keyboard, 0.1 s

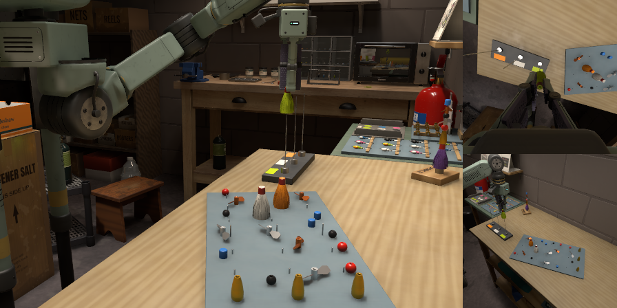R 126 94 975, 0 100 0, -5 0 -100, 11. Base. Camera 310, 0 25 97, 100 0 0

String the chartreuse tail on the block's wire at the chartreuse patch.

> f12 x10
